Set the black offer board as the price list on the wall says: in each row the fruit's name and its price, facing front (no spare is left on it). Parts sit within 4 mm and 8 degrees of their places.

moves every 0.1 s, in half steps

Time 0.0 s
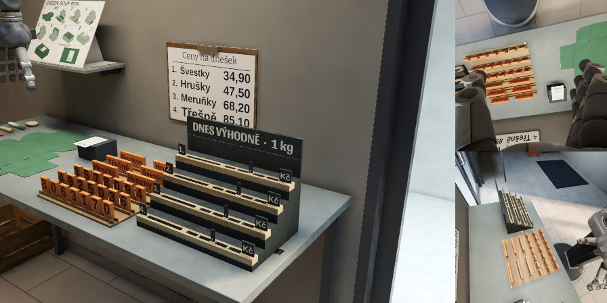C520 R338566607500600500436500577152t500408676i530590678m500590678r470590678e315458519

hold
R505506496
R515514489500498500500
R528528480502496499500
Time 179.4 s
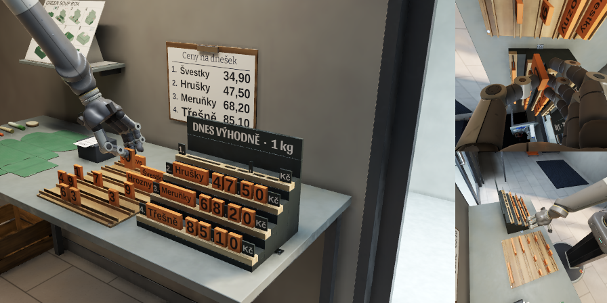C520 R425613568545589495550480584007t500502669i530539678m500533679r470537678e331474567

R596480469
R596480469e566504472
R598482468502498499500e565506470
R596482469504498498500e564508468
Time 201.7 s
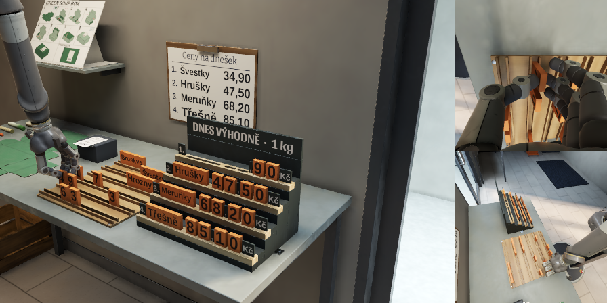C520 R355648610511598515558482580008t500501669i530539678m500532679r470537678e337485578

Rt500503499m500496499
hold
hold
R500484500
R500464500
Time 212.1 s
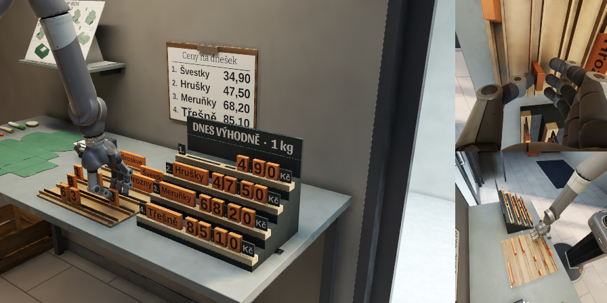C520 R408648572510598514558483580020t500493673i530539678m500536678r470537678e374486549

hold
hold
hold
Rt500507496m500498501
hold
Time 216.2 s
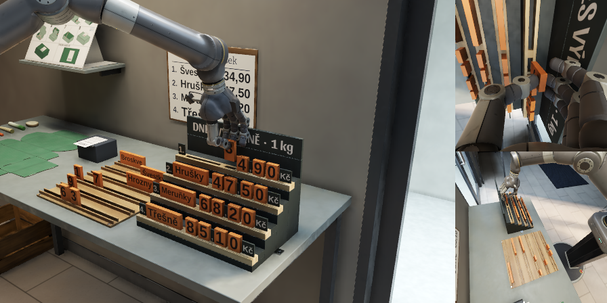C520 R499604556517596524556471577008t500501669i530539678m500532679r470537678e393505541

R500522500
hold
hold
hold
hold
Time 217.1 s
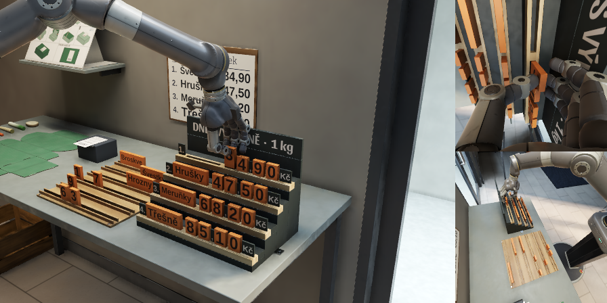C520 R499608556516596523557472577008t500501669i530539678m500532679r470537678e394508542

R499516498
R500518500
R501518502
R500516500
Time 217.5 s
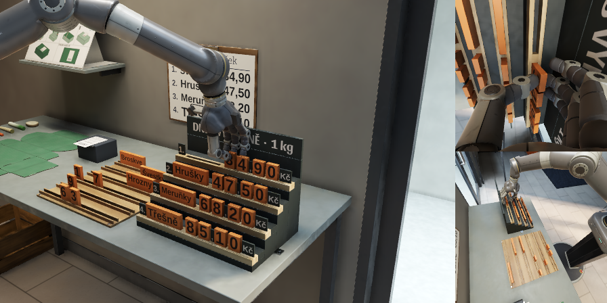C520 R499612556516596523557472577007t500501669i530539678m500532679r470537678e395509542

hold
hold
R500500500
hold
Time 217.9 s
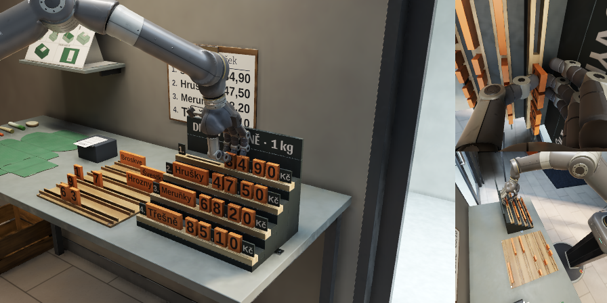C520 R499613556516596523557472577007t500501669i530539678m500532679r470537678e396510542

Rt500493504m500503500
hold
hold
Rt500494503m500503500
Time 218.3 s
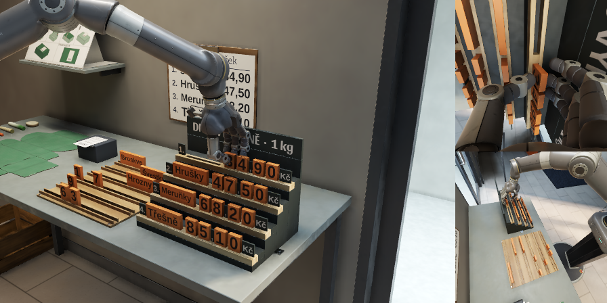C520 R499613556516596523557472577017t500495673i530539678m500535679r470537678e396510542

Rt500497501
Rm500502499
Rt500500499
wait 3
R500484500
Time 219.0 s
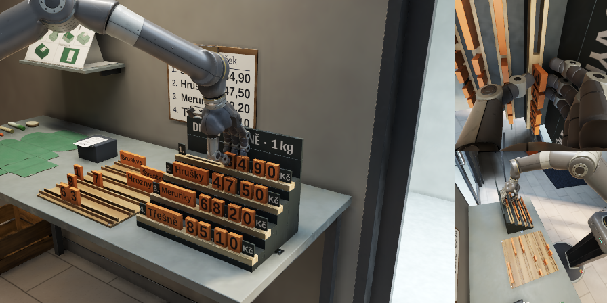C520 R499612556516596523557472577020t500493672i530539678m500537678r470537678e396510542

R500466500
R498442501
R495428503
R485428509e475466512
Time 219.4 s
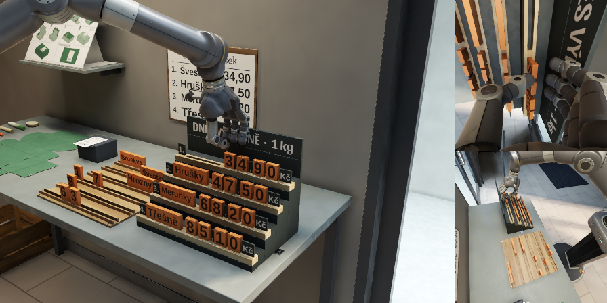C520 R498599556517596523557472577020t500493672i530539678m500537678r470537678e393504542

R468442521498500501500e465462520
R445458539e454450524
R428472549497500503500
R419486553
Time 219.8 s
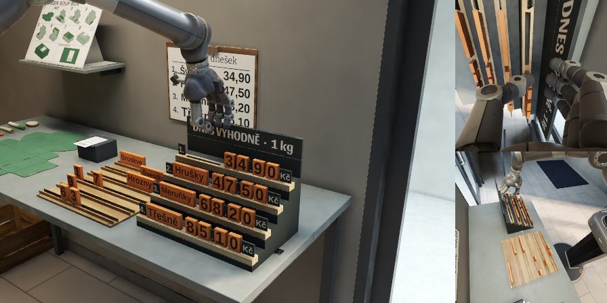C520 R485591565516596522557473577020t500493672i530539678m500537678r470537678e382494547

R417496554497500503500
R417498554495500504500
R418498556
R418500556497500503500
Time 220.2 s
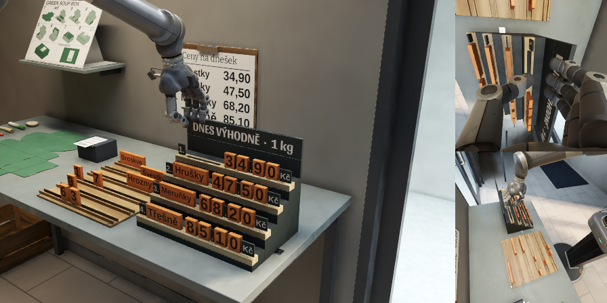C520 R469590575515597520558475578020t500493672i530539678m500537678r470537678e369484552

R418502556495498504500e444474526
R420510557495498504500
R426520559
R436534556496500502500
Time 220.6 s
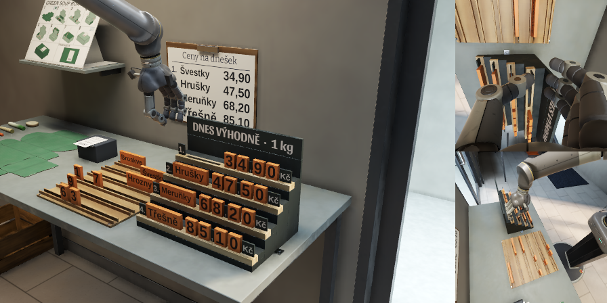C520 R449594590513598517558478579020t500493672i530539678m500537678r470537678e357479557

R444548555496500502500
R455564556497500503500
R467574553
R476582549498498501500
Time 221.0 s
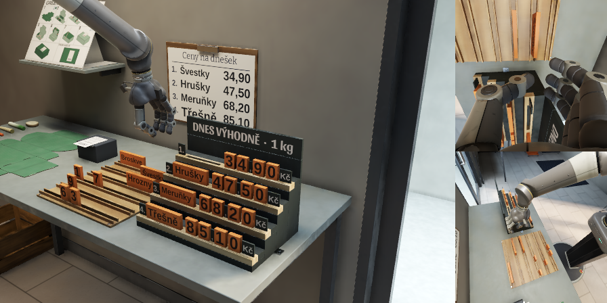C520 R440609601511598515558481579020t500493672i530539678m500537678r470537678e355482564

R478584548e513544547
R479586545500500500500e513546547
R481586544500500500500
R484584536500500500500
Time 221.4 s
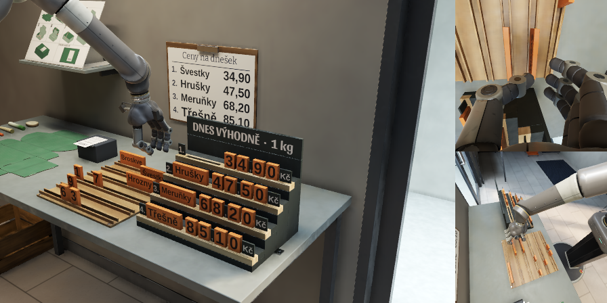C520 R436628611510598514558483580020t500493672i530539678m500537678r470537678e359493575

R488578527
R492560517
R498538505
R499518498
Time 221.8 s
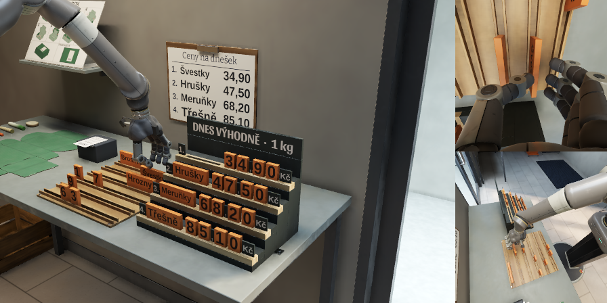C520 R434640614510598514558483580020t500493672i530539678m500537678r470537678e362501579

hold
R500500500
hold
R500502500
R500512500
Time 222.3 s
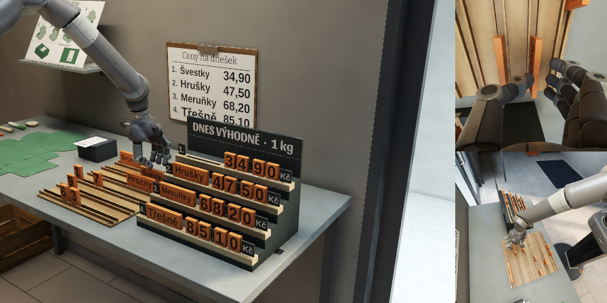C520 R434640614510598514558482580020t500493672i530539678m500537678r470537678e363501579

R500522500
R500530500
R500530500
R500524500
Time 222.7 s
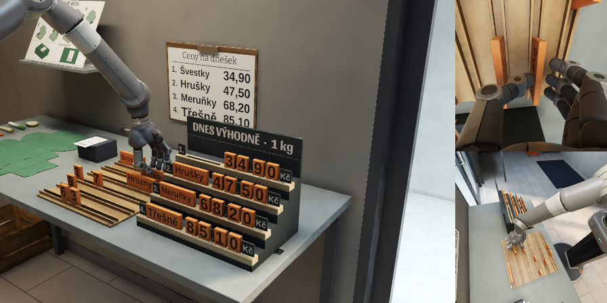C520 R434646614510598514558483580020t500493672i530539678m500537678r470537678e365505580

R500516500
R500508500
hold
hold
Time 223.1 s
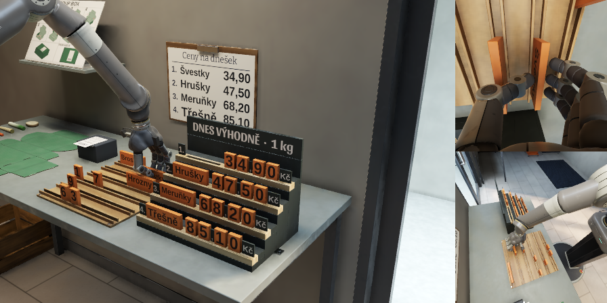C520 R434649614510598514558482580020t500493672i530539678m500537678r470537678e366506581

Rt500507496m500498500
Rm500498501
hold
Rt500505498m500498501
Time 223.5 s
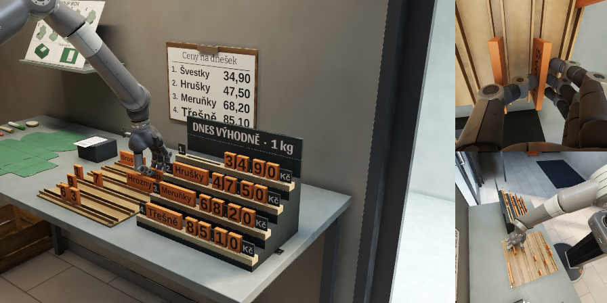C520 R434649614510598514558482580013t500499669i530539678m500535679r470537678e366506581

Rm500497500
Rm500496500
hold
Rm500496499
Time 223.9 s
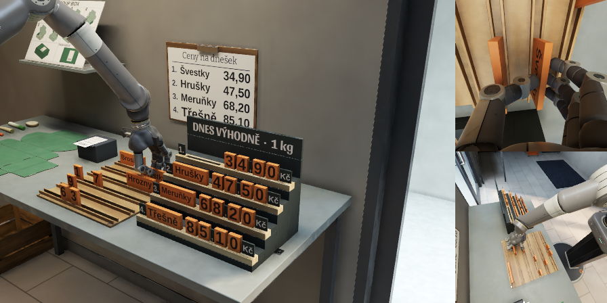C520 R434648614510598514558482580008t500501669i530539678m500533679r470537678e366506581

Rm500496499
hold
hold
R500484500
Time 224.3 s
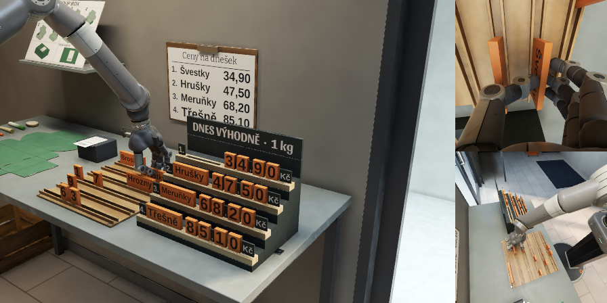C520 R434648614510598514558482580008t500501669i530539678m500532679r470537678e366506581

R500462500
R500436500e472464493
R498418496e465454487
R506408484500500500500e469448475
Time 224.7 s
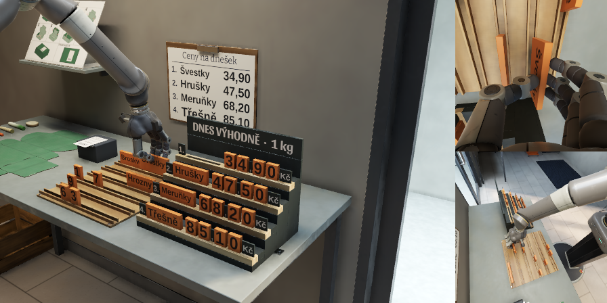C520 R434633614511598515558482580008t500501669i530539678m500532679r470537678e361498578

R512406473502500499500e473446466
R516408459
R520410453499500498500
R523412450501500497500
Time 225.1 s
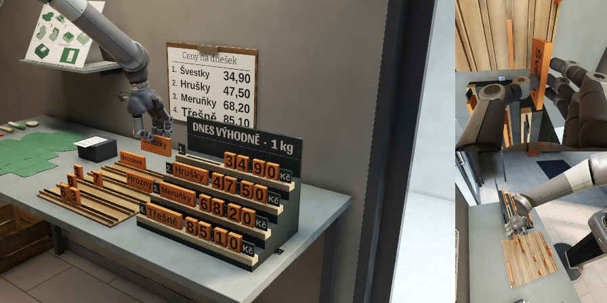C520 R438615606512598516557480579008t500501669i530539678m500532679r470537678e356486570

R522414448
R526416446501500497500
R528420447501500497500
R542438448501500497500
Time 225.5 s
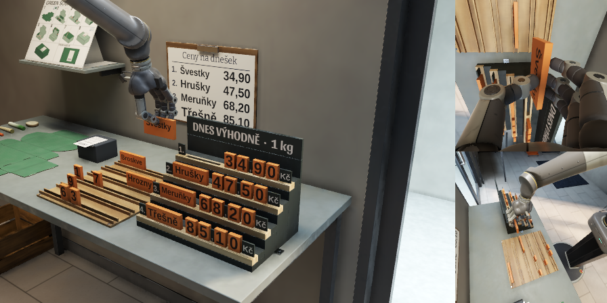C520 R444594593515597517557477579008t500501669i530539678m500532679r470537678e352477559

R557456447502500495500e514496478
R571478445502500495500e531508486
R580494445502500495500e547518487
R587500444504500494500e555524486
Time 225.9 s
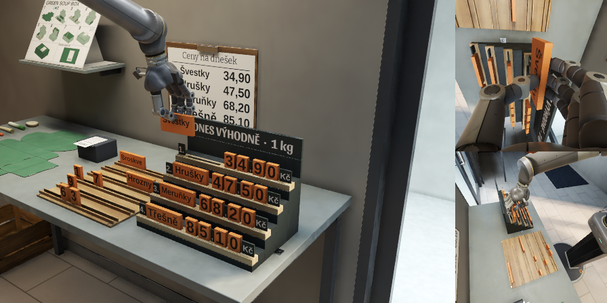C520 R458590583518597519556474579008t500501669i530539678m500532679r470537678e359478554

R586502447504500494500
R578510450504500494500
R567522458502500495500
R543540474
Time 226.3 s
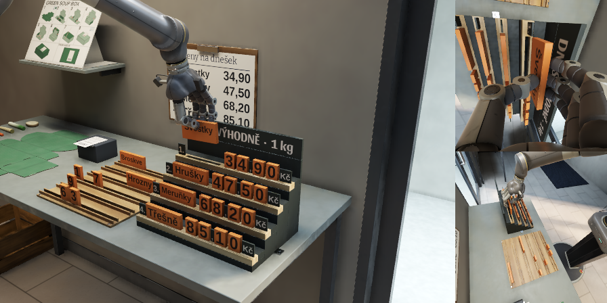C520 R476593572521596521555471579008t500501669i530539678m500532679r470537678e372485551

R519556489
R504552498
R498538501
R499520498
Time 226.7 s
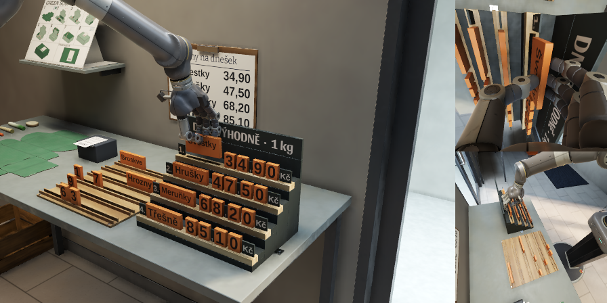C520 R478604570522595521554471579008t500501669i530539678m500532679r470537678e377490551

hold
R500500500
hold
R498502501
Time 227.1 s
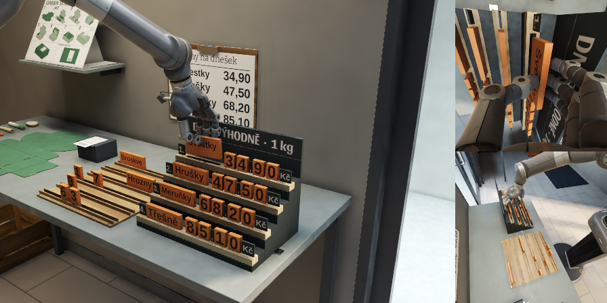C520 R478605570522595521554470578008t500501669i530539678m500532679r470537678e377490551

R500512500
R500522500499502498500
R500524500
R499518503
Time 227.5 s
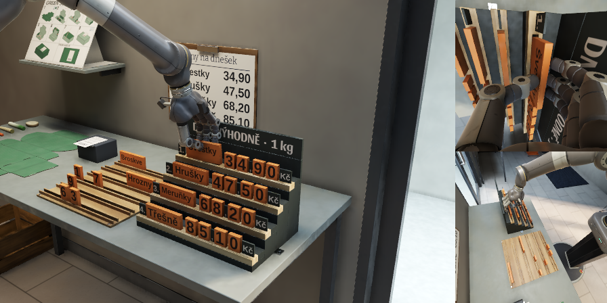C520 R478609570523595520555470578008t500501669i530539678m500532679r470537678e378492552

R494510505
R490504507503500501500
R495502503506500508500
R503506497508500512500
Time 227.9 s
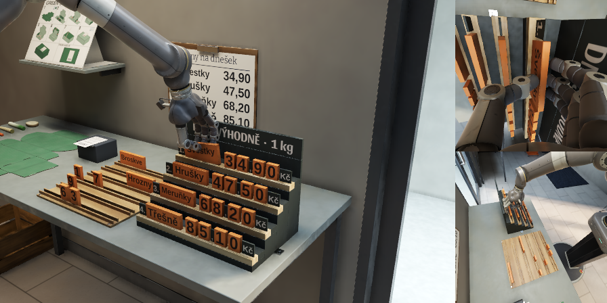C520 R477610571520595522556470577008t500501669i530539678m500532679r470537678e379492551

R506514495
R504516498
R498510501499500498500
hold
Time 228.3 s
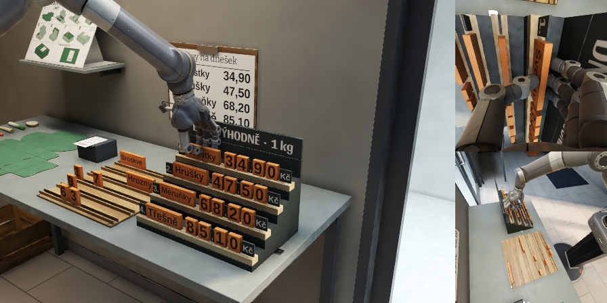C520 R478613571518595524556470577008t500501669i530539678m500532679r470537678e382495550

hold
hold
Rt500493504m500503500
hold
hold
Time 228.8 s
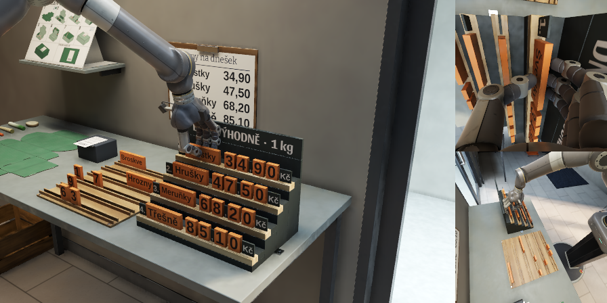C520 R478613571518595524556470577015t500496672i530539678m500534679r470537678e381494550

Rt500493503m500503500
Rt500496502
Rt500498501
Rm500500499
Rt500501499
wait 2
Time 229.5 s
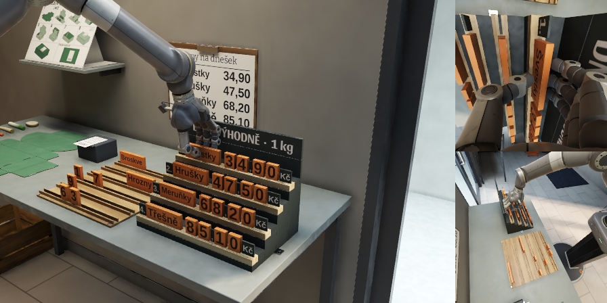C520 R478613571518595524556470577020t500493673i530539678m500536678r470537678e381494550

R499486498t500473503i500493500m500496500r500495500
R498472496t500469503i500502500m500505500r500503499
R495452494t500463502i500511500m500514500r500513499e479478498
R490438489t500466501i500522500m500523500r500522500e473470495
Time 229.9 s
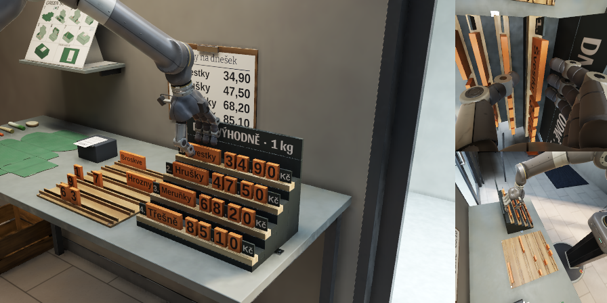C520 R477607570518595524556470577049t500467676i530540678m500539678r470539678e379491550

R479432474t500472500i500519500m500519500r500519500e466460485
R469438457e462454476
R461446445e459454468
R456456439e460456466
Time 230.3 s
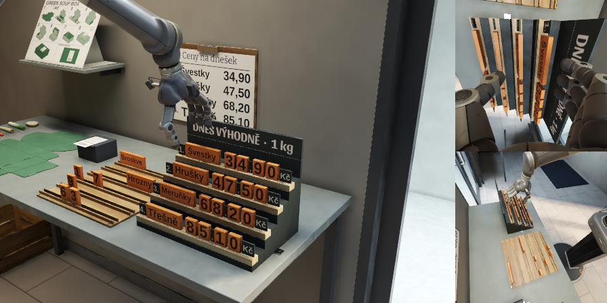C520 R470592560519595524556470577094t500441676i530558678m500558678r470558678e370482545

R457464441e463462467
R462470447e467468471
R473478460e476478480
R482486475
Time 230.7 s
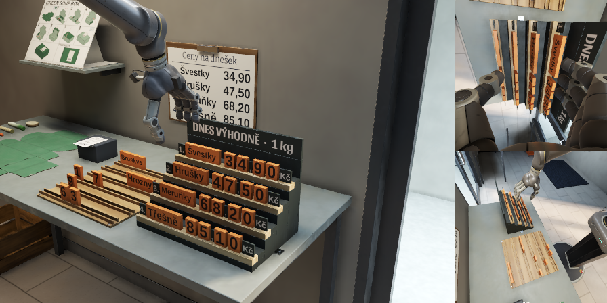C520 R462586549519595524556469577095t500440676i530558678m500558678r470558678e363474538

R490494489
hold
hold
hold
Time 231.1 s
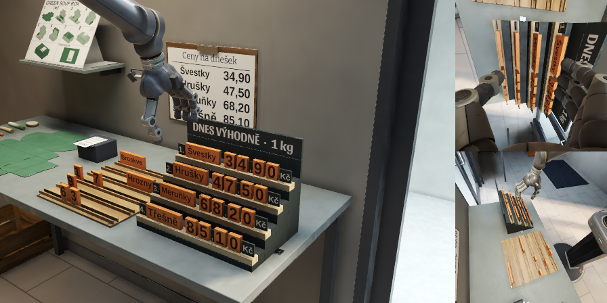C520 R462586548518595524556470577095t500440676i530558678m500558678r470558678e362473537

hold
hold
hold
hold
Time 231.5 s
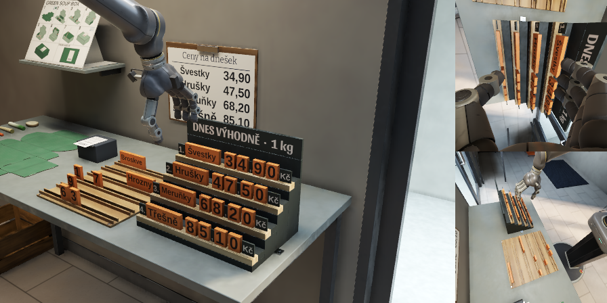C520 R462586549518595524556470577095t500440676i530558678m500558678r470558678e362473537

hold
hold
hold
hold
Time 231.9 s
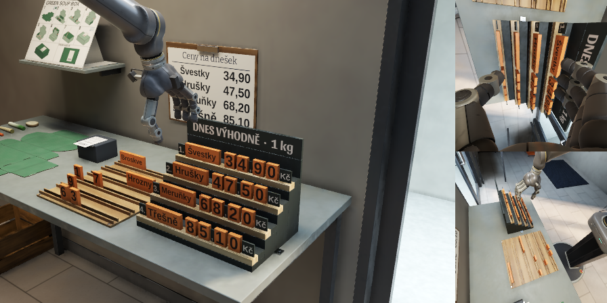C520 R462586549518595524556470577095t500440676i530558678m500558678r470558678e362473537

done
